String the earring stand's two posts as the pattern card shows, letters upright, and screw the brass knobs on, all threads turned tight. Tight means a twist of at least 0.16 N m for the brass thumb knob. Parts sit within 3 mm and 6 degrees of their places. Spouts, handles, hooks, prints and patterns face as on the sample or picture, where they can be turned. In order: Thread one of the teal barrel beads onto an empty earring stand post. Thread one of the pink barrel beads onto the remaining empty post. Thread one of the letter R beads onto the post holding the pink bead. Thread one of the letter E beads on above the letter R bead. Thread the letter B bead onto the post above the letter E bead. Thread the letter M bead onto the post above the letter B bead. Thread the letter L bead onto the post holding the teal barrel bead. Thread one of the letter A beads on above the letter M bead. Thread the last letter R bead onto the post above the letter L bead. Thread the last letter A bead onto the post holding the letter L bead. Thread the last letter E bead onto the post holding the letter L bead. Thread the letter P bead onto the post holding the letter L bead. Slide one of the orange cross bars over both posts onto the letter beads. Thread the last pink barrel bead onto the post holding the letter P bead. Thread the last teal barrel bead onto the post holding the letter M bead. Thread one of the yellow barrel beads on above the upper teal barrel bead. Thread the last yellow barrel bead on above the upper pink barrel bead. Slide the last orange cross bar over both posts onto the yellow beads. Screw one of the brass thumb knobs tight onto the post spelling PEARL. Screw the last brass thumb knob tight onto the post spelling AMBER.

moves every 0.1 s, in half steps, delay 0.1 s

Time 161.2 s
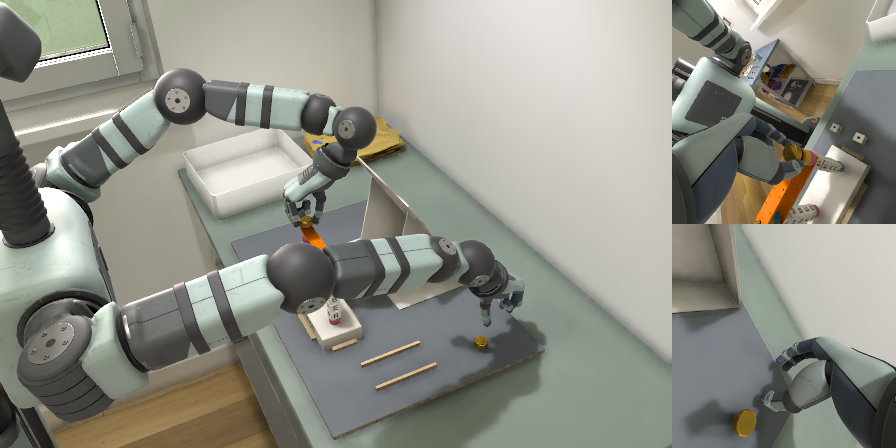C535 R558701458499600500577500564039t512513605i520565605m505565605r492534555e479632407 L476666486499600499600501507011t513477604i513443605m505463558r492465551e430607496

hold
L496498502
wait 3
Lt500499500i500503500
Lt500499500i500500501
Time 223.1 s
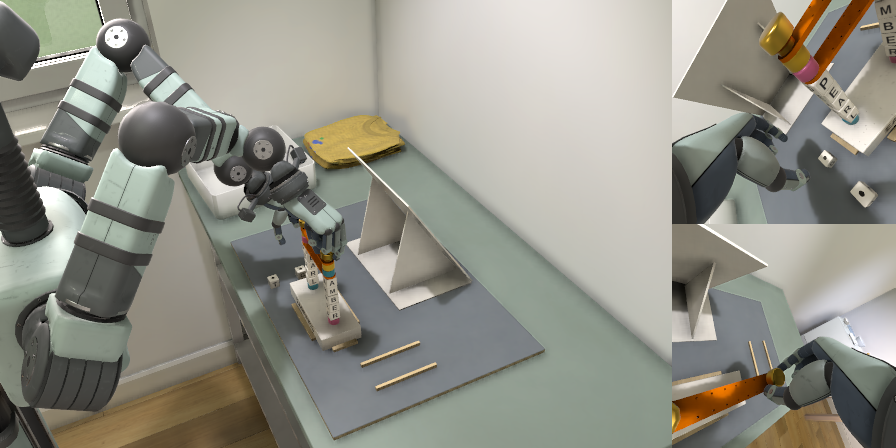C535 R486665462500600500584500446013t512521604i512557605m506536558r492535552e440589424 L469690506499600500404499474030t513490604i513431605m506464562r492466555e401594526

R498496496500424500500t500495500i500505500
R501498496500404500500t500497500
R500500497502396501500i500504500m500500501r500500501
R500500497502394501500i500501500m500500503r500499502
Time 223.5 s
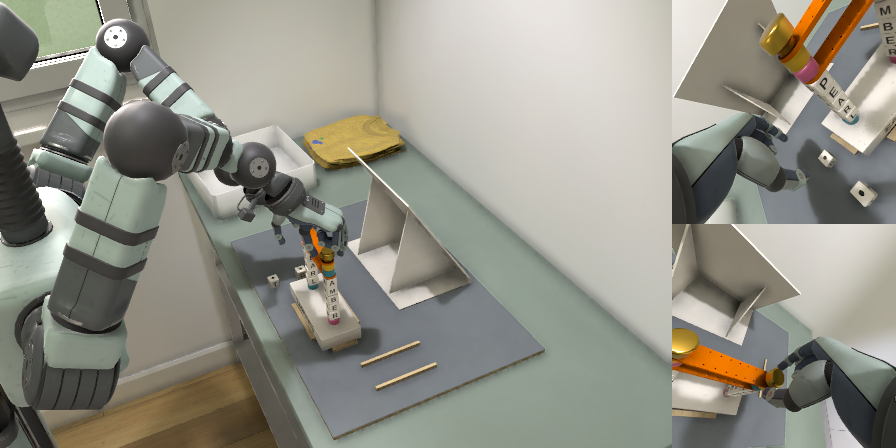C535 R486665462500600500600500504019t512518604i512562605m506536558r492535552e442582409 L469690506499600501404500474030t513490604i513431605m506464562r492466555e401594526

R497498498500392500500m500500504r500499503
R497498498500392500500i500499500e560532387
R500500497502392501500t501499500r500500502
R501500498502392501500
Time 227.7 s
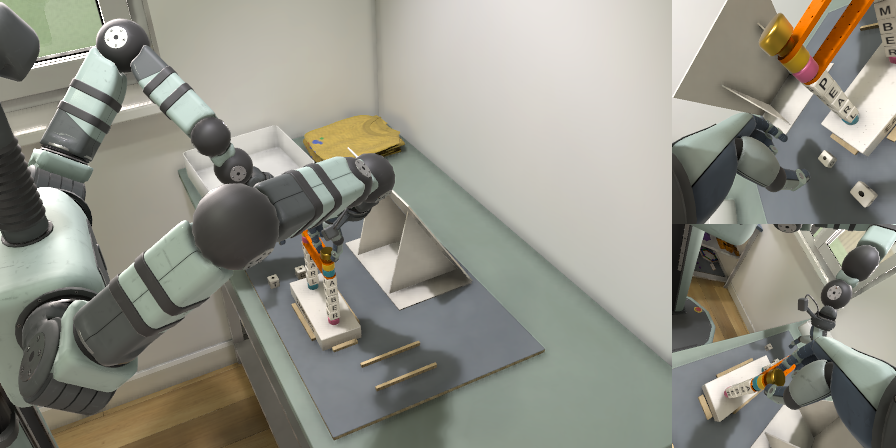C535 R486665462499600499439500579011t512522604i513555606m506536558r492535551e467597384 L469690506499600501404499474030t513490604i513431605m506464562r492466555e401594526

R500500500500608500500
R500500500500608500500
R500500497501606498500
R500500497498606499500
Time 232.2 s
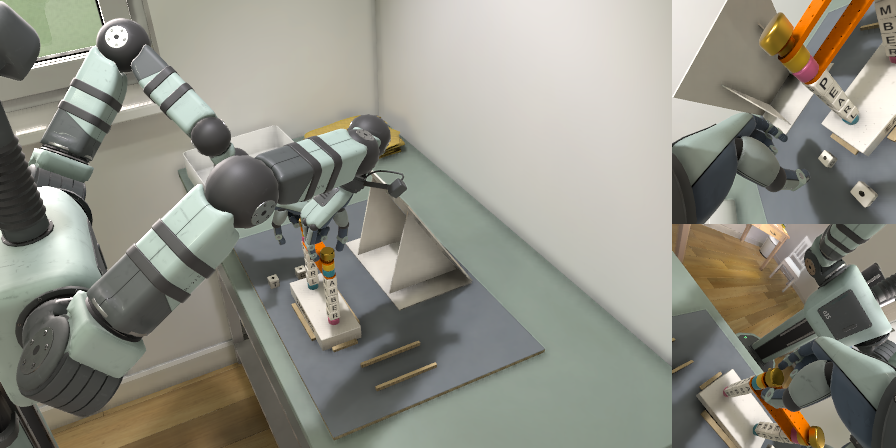C535 R486665462499600499417499444020t513517605i513562605m506536562r492534555e463606420 L469690506499600501404499474030t513490604i513431605m506464562r492466555e401594526

hold
hold
hold
hold
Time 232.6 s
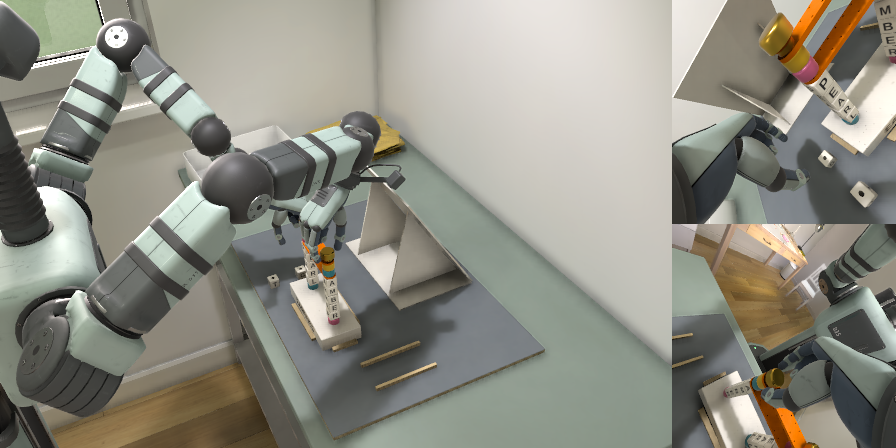C535 R486665462499600499426499433020t513517605i513562605m506536562r492534555e462607422 L469690506499600501404499474030t513490604i513431605m506464562r492466555e401594526

hold
R498498496
hold
hold
R498500496
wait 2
Rt500504500i500496500
R500500497501500498500t500505500i500495500
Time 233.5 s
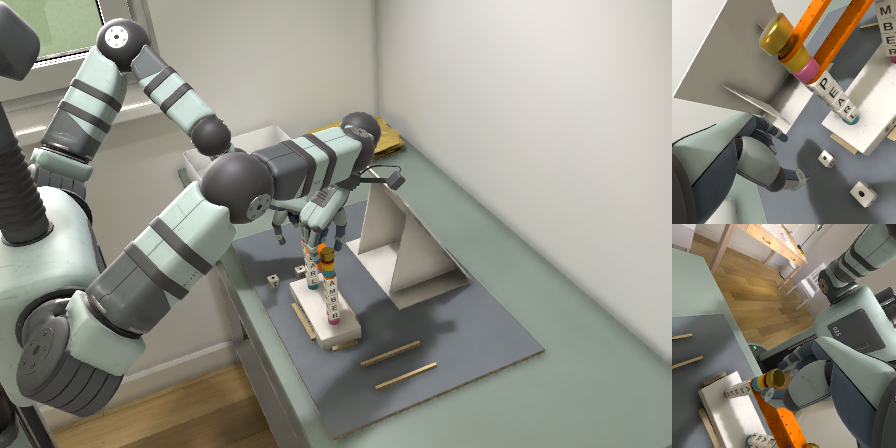C535 R486665461499600499425499433019t513517605i513562605m506536562r492534555e462607422 L469690506499600501404499474030t513490604i513431605m506464562r492466555e401594526

Rt500505500i500495500
R497500498t500505500i500494500
Rt500505500i500494500
R498500499500502500500t500501499i500498499
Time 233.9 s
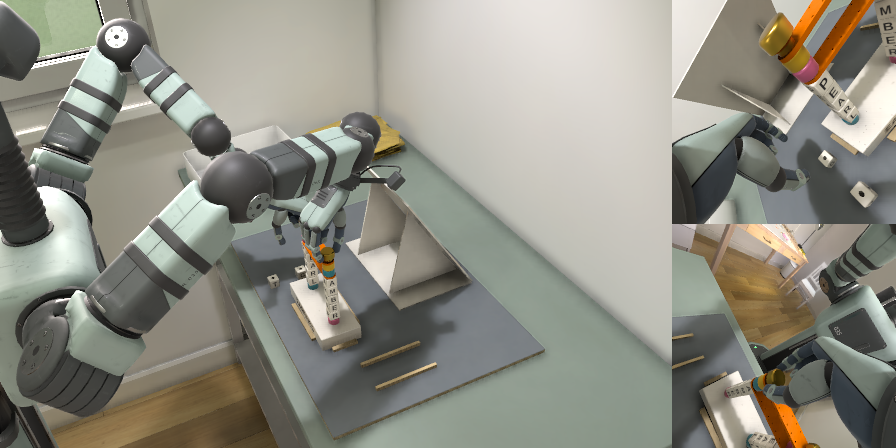C535 R486665461500600499425499433012t513522605i513556606m506536562r492534555e461606422 L469690506499600501404499474030t513490604i513431605m506464562r492466555e401594526

R498500499500522500500t500504499i501496499m500500499r500500499
R497500498500548500500m500500498r500500498
R498500496502576501500m500500497r500500497
R500500497503596500500t500504499i500496499
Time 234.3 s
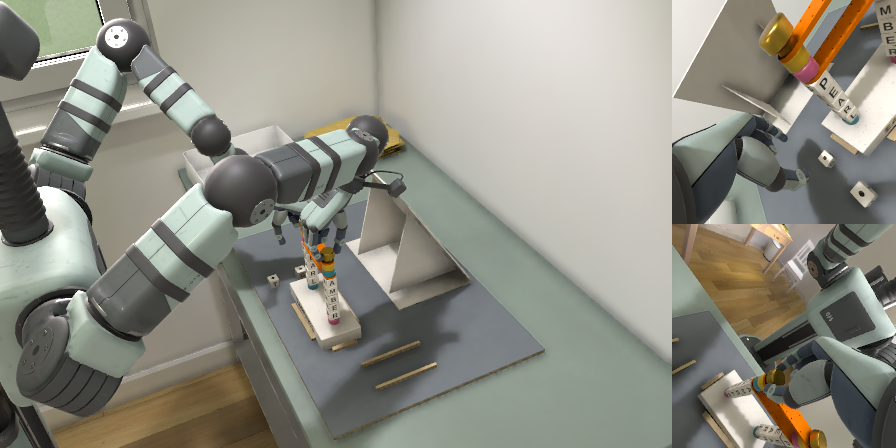C535 R486665462500600499411499454011t513522605i513556606m506536561r492534554e463606419 L469690506499600501404499474030t513490604i513431605m506464562r492466555e401594526

R498500499500606500500m500500498r500500498
R498500499500606500500m500500498r500501498
R498500499500606500500
R498498499500608500500
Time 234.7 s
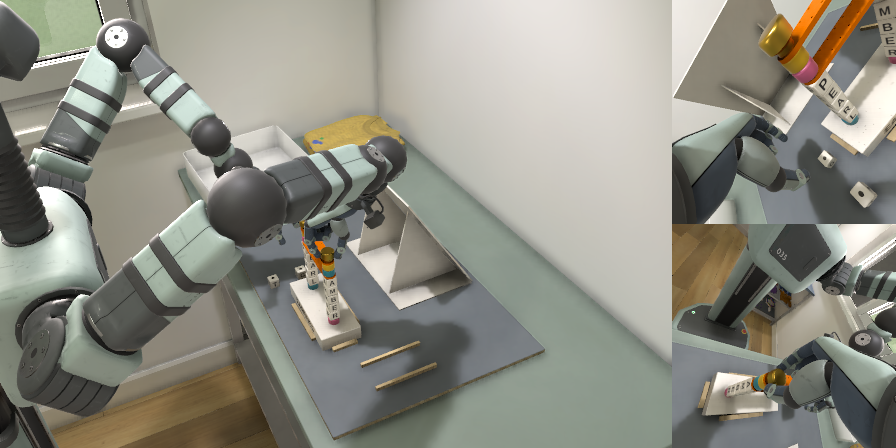C535 R486665461499600499405500530011t513523604i513556606m506536558r492534551e467601402 L469690506499600501404499474030t513490604i513431605m506464562r492466555e401594526

R498498499501606498500e496484405
R500500500501606498500
R501500498500606500500
R501500498500608500500
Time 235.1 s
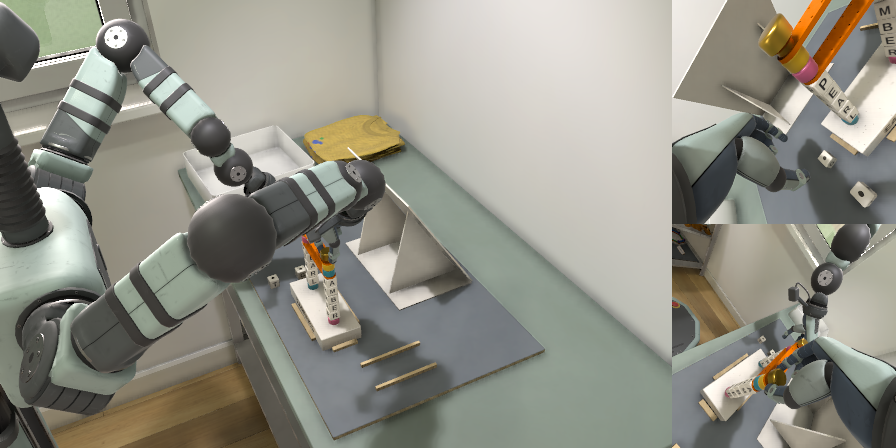C535 R485665461499600499456500590011t512523604i513556606m506536558r492535551e467597382 L469690506499600501404499474030t513490604i513431605m506464562r492466555e401595526

R500500500498608499500
R500500500498608499500t501502500
R501500498501606498500e468464526
R501500498501608498500
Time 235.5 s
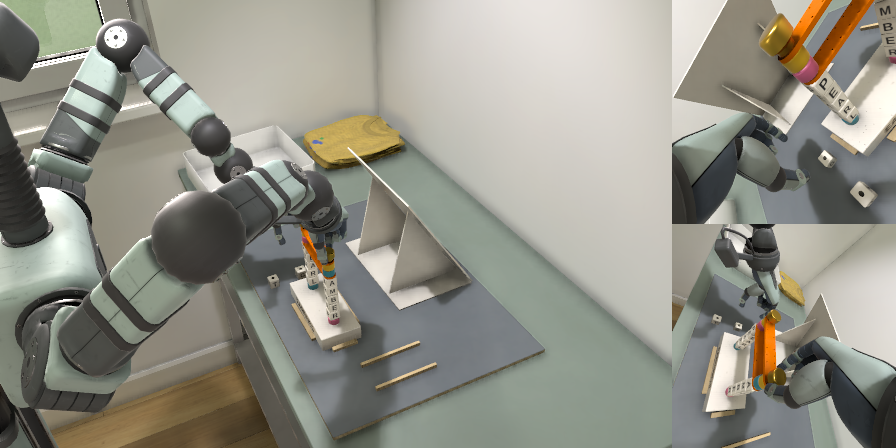C535 R485665462499600499535501594011t513523604i513557606m506536558r492535551e460591375 L469690506499600501404499474030t513490604i513431605m506464562r492466555e401595526

R500500497498608499500
R500500497498608499500
R500500497500608500500
R500500497500608500500e461502618
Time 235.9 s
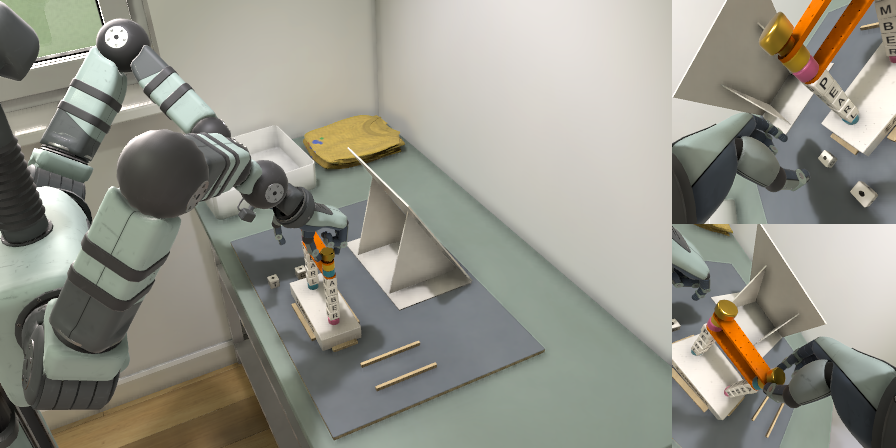C535 R486665462499600500592501540011t514523605i513557606m506536558r492535551e450582391 L469690506499600501404499474030t513490604i513431605m506464562r492466555e401594526

R501500496500610500500
R500500497500606500500
R498500496500586500500
R498500496500562500500
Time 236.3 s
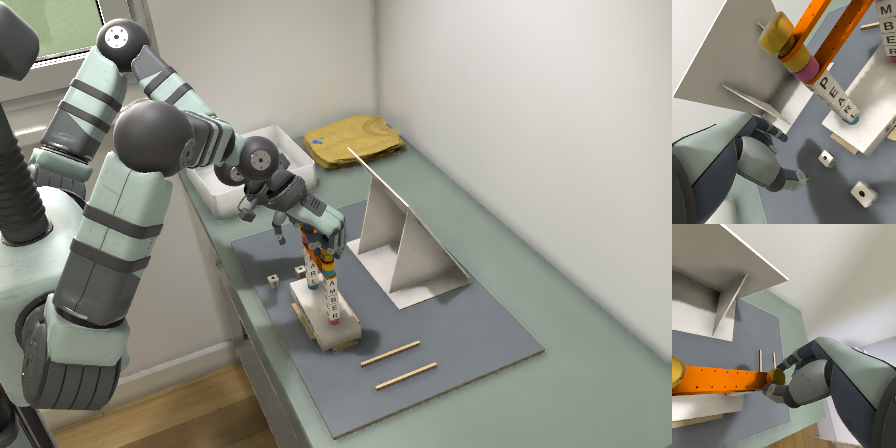C535 R486665462499600500593501463011t514522605i513556605m506536558r492535551e442584415 L469690506499600501404499474030t513490604i513431605m506464562r492466555e401594526

R498500496500534500500e486518539
hold
hold
hold
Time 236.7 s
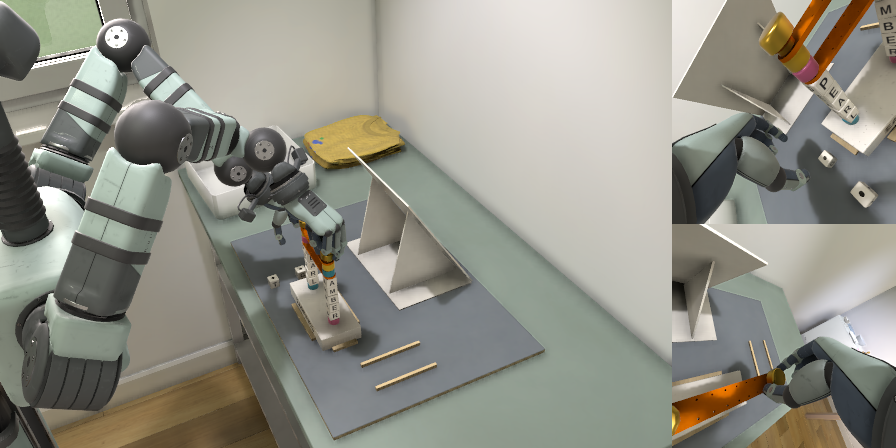C535 R486666462499600500582501443011t514522605i513556605m506536558r492535551e439588424 L469690506499600501404499474030t513490604i513431605m506464562r492466555e401594526

R498498496i500497499
Rt500501500i500499500
Rt500499500i500501500
R498498496500496500500
R498496496500476500500t500499500i500501500
R500496497501452498500t500499500i500501500
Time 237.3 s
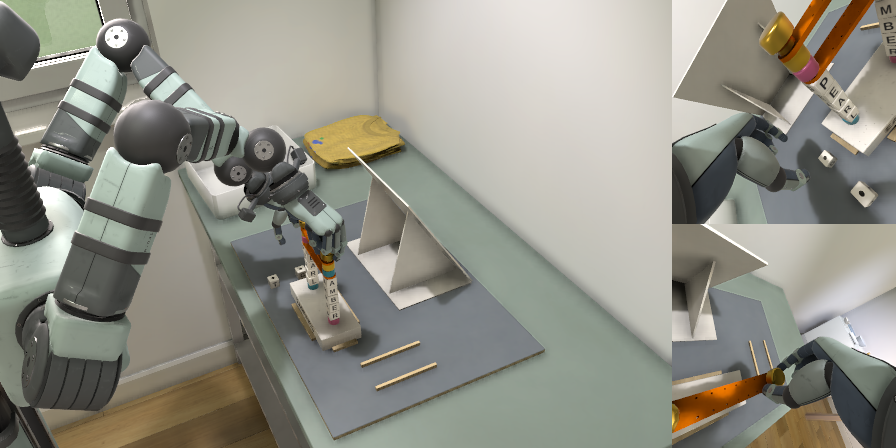C535 R486665462499600500583501445013t514521605i513557606m506536558r492535551e439588423 L469690506499600500404499474030t513490604i513431605m506464562r492466555e401594526

R500498497501424498500t500497500i500503500
R500498497500404500500t500496500i500504500m500500501r500500501
R498498496500396500500t499497500m500500503r500499503
R497500498502394501500m500500504r500499503
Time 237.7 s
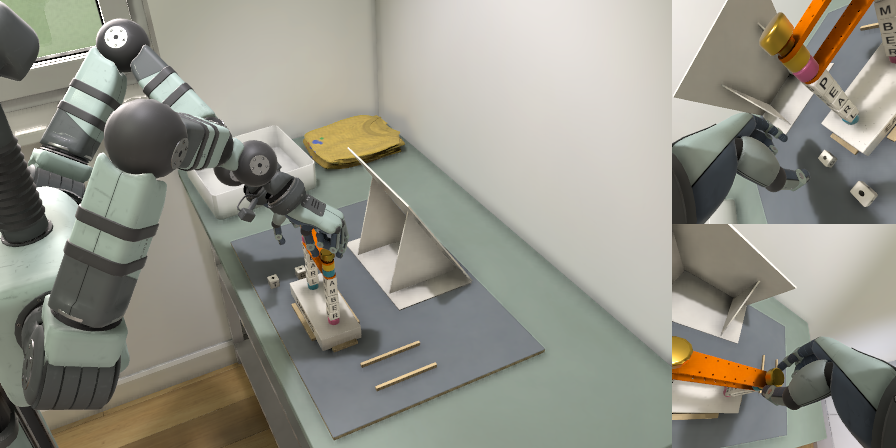C535 R486665461500600500600500495017t514519605i513560606m506536558r492535551e442581409 L469690506499600500404499474030t513490604i513431605m506464562r492466555e401594526

R498500499502392501500r500499503e558516383
R500498497500392500500r500500502
R500500497500392500500
R498498499500392500500
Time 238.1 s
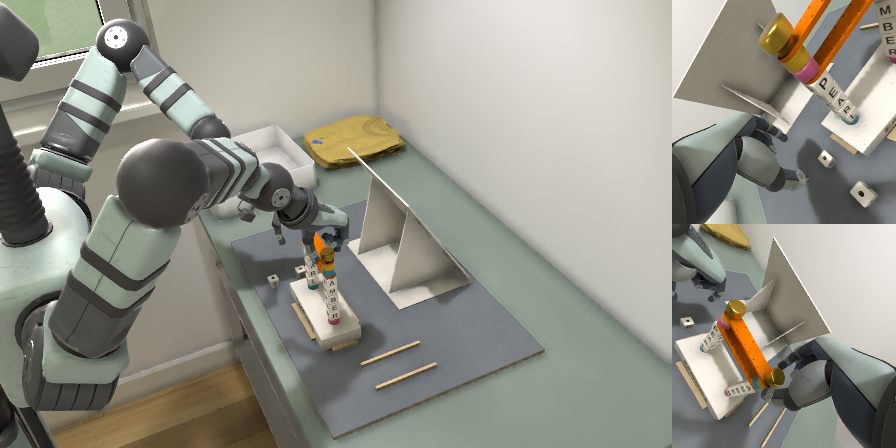C535 R486665461499600499573501568019t513517605i513562606m506536562r492534555e452583384 L469690506499600501404499474030t513490604i513431605m506464562r492466555e401595526

R498498499500392500500
R498498499501392498500m500500501
R500500500503392500500
R499500502502392501500
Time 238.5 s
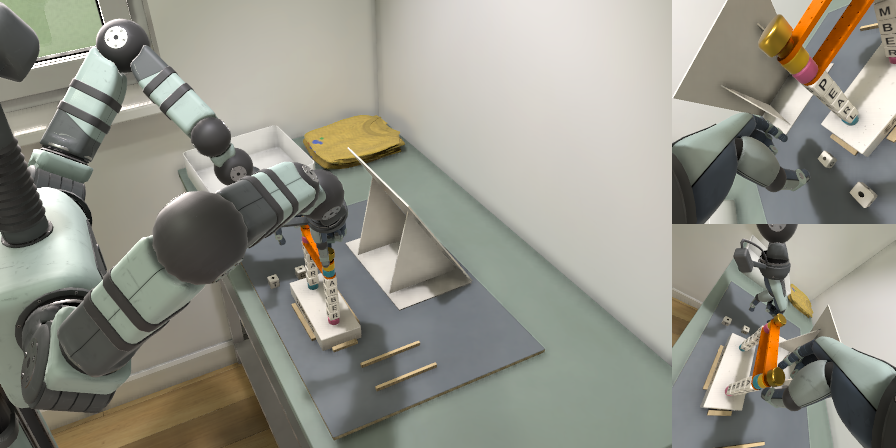C535 R486665461499600499501501600019t513517605i513562606m506536562r492534555e461592375 L469690506499600501404499474030t513490604i513431605m506464562r492466555e401595526

R497500500500392500500
R496498499500392500500
R497498498500392500500
R497500498500394500500
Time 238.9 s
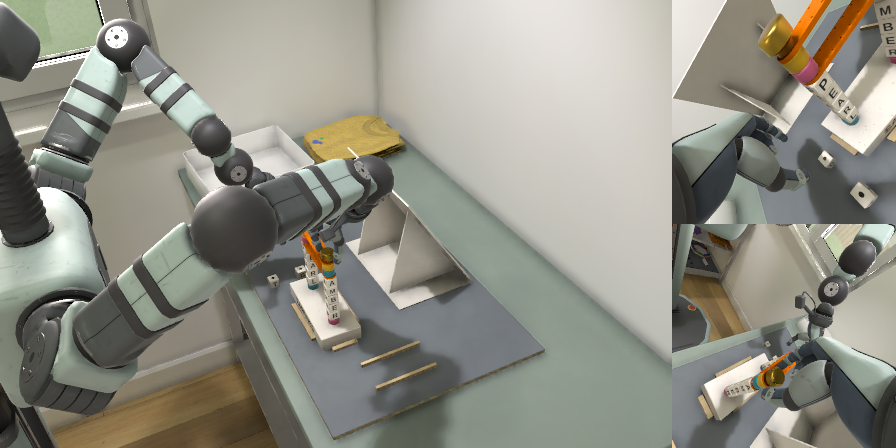C535 R486665461499600500428500569019t513517605i513562606m506536563r492534555e467597388 L469690506499600501404499474030t513490604i513431605m506464562r492466555e401594526

R497500498500394500500
R497498498500394500500
R497498498498394499500e483528590
R497500498498396499500
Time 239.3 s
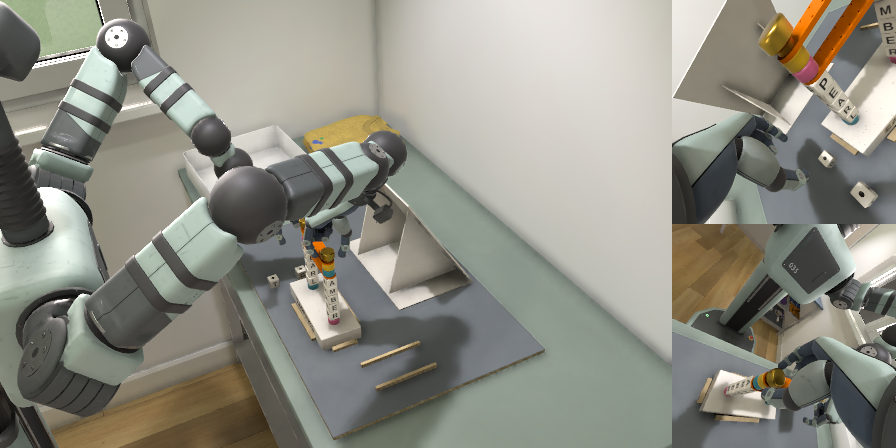C535 R486665461499600500400499496019t513517605i513562606m506536563r492534555e467603408 L469690506499600501404499474030t513490604i513431605m506464562r492466555e401594526

R496498499500414500500
R497500498500438500500
R498500496500468500500
hold
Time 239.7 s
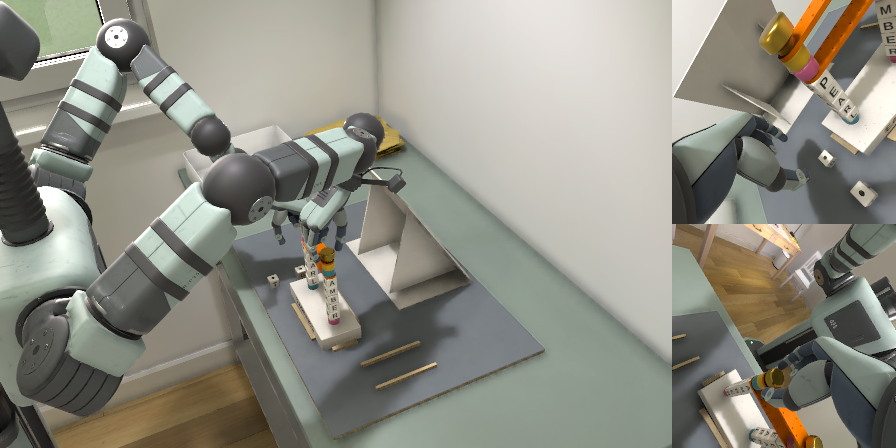C535 R486665462500600499423499436019t513517605i513562606m506536563r492534555e462606421 L469690506499600501404499474030t513490604i513431605m506464562r492466555e401594526

R499498494500500500500
hold
Rt500503500i500497500
R498500499t500506500i500494500
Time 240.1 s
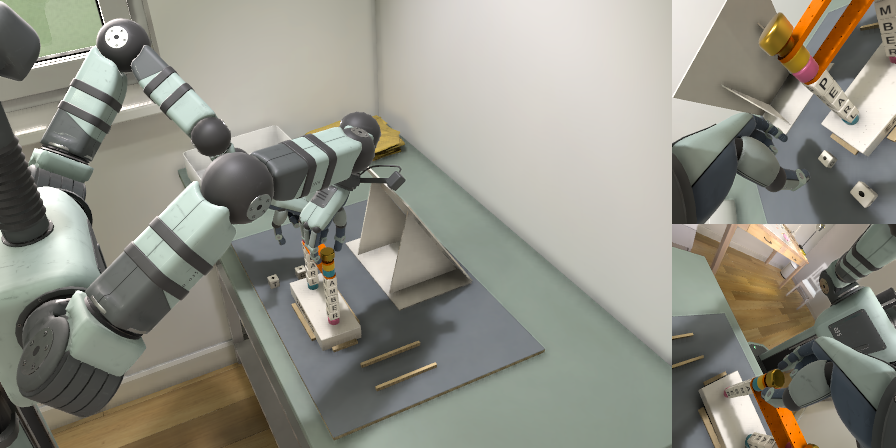C535 R486665461500600499426499433019t513517605i513562606m506536563r492534555e462606421 L469690506499600501404499474030t513490604i513431605m506464562r492466555e401594526

R498502499
Rt500505500i500494500
Rt499500500
Rt500504499i500495499m500500499
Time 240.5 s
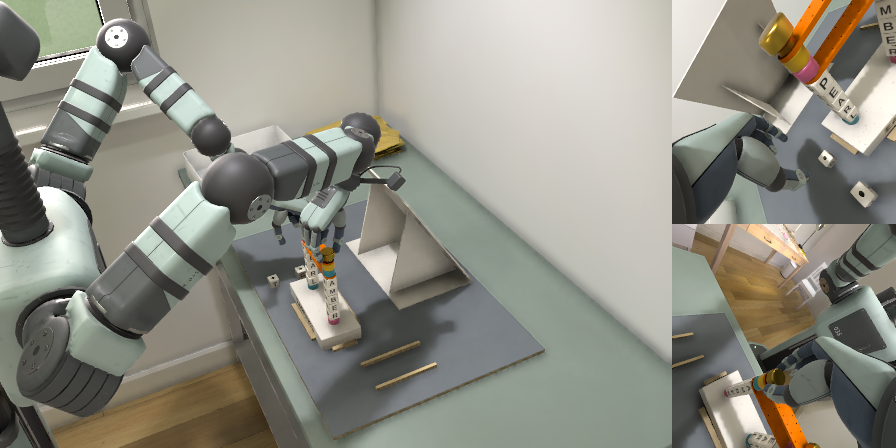C535 R486665462500600499426499433012t513522605i513556606m506536563r492534555e462607421 L469690506499600501404499474030t513490604i513431605m506464562r492466555e401594526

R500500497500504500500m500500498r500500498
R500500497500524500500t500507498i500494498m500500497
R498500499500548500500r500500498
R498500499500574500500t501506499m500500498r500500498
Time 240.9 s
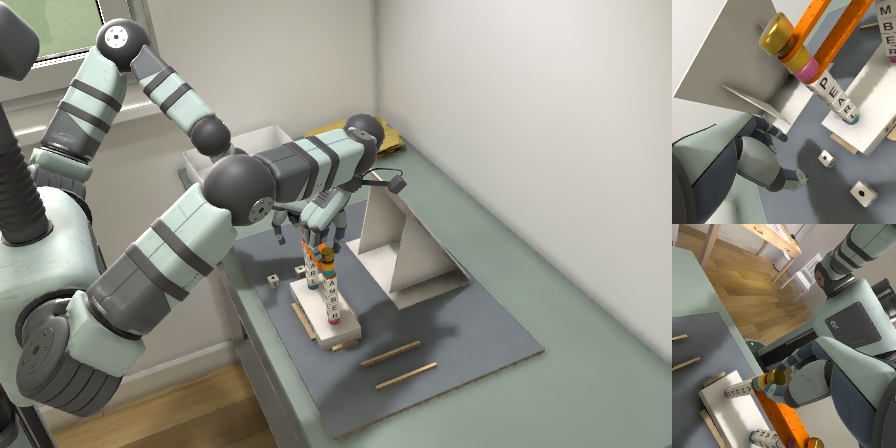C535 R486665462500600499418499443011t512523604i512556606m506536560r492534553e463607420 L469690506499600501404499474030t513490604i513431605m506464562r492466555e401594526

R497500498501596498500m500500498
R497500498501606498500
R498500499500606500500
R498500499500606500500
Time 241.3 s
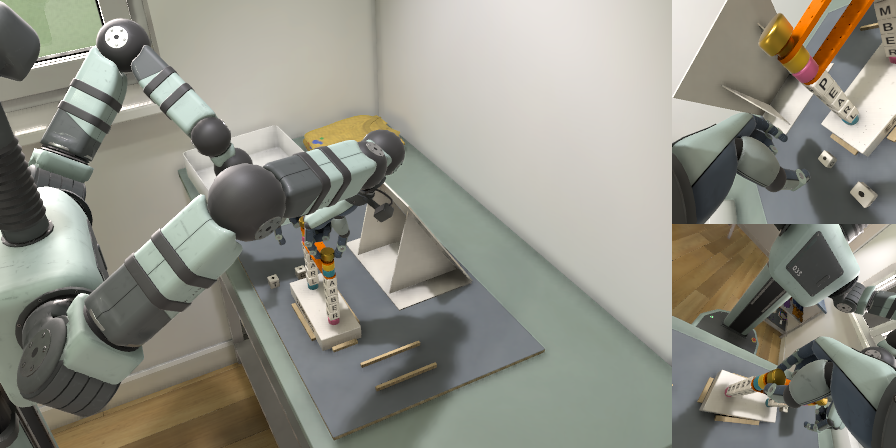C535 R486665461500600499401500511011t513523605i512556605m506536558r492534552e467603407 L469690506499600501404499474030t513490604i513431605m506464562r492466555e401594526

R498500499500606500500
R498500499500606500500e498484406
R501500498501608498500
R501500498501608498500
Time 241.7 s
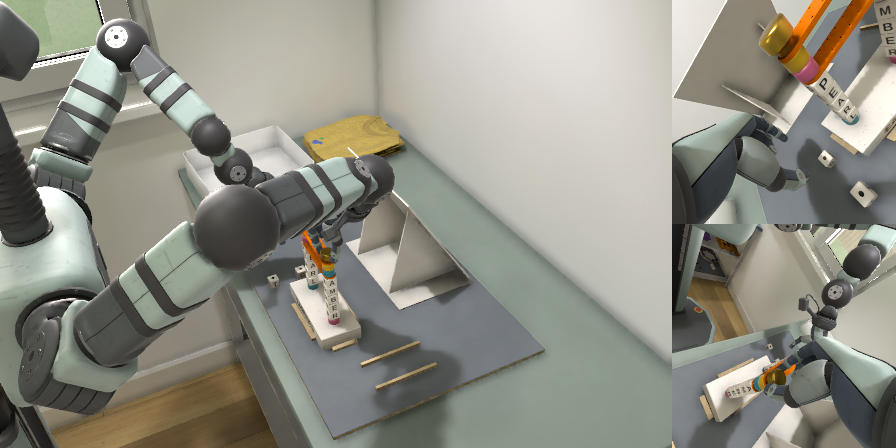C535 R485665461499600499439500580010t513523605i512556605m506536558r492534552e467597387 L469690506499600501404499474030t513490604i513431605m506464562r492466555e401594526

R500500500500606500500
R500500500500606500500
R501500498500608500500
R501500498500608500500
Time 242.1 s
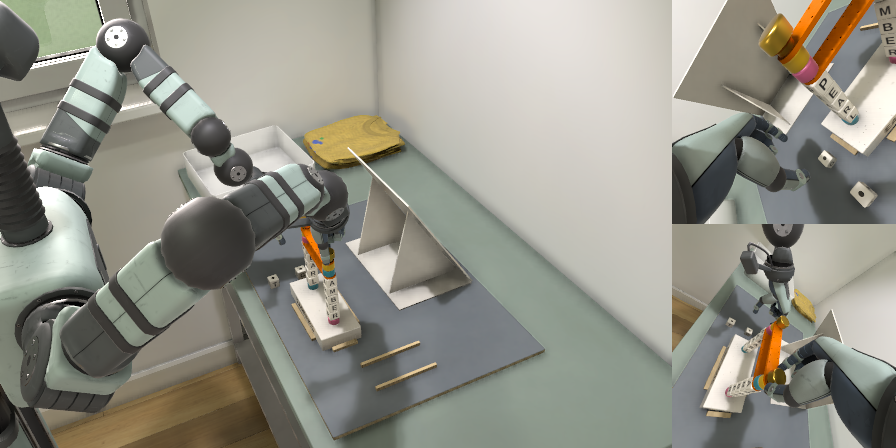C535 R486665461498600499516501599010t513524605i512557606m506536558r492534552e462593375 L469690506499600501404499474030t513490604i513431605m506464562r492466555e401594526

R501500498498608499500t499504499i501492499m500501499r500501499
R501500498498608499500
R500500497498608499500
R500502497500608500500e454486615
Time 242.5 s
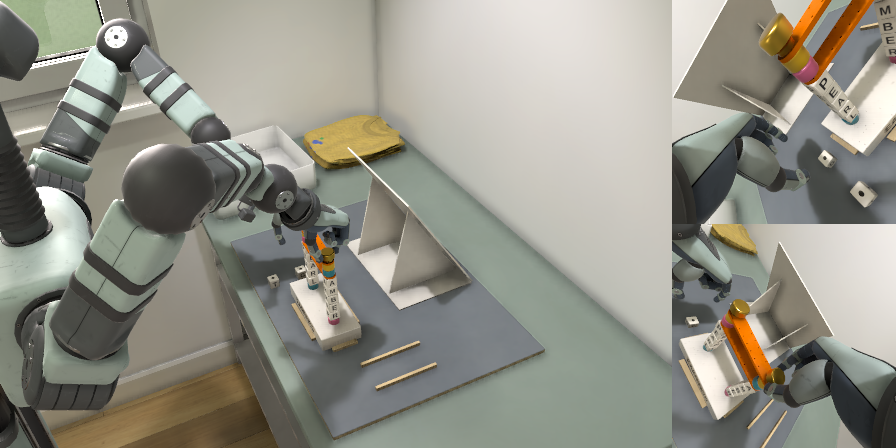C535 R486665462499600500582501557011t513523605i512556606m506537557r492535551e452583386 L469690506499600501404499474030t513490604i513431605m506464562r492466555e401594526

R500502497501610498500
R500500497500610500500
R498500496500604500500
R498502496500586500500
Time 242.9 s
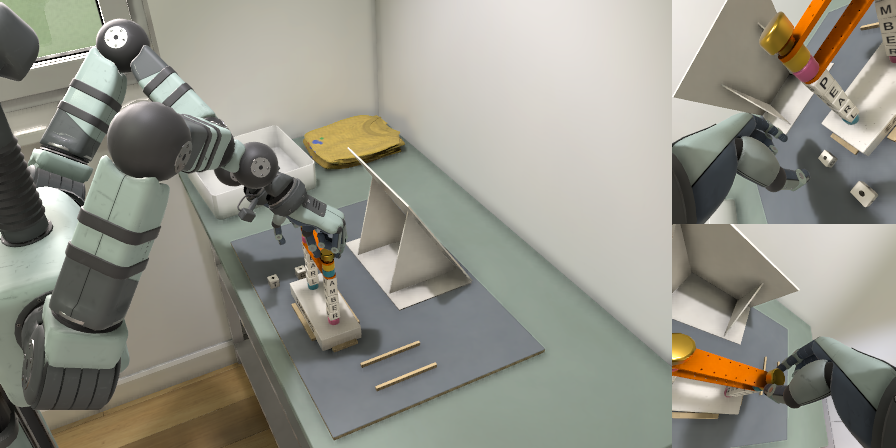C535 R486665462499600500598501479011t513522605i513555606m506537557r492535551e442582410 L469690506499600501404499474030t513490604i513431605m506464562r492466555e401595526

R498500496500562500500
R496500495500534500500
R498500496500512500500
R498500496
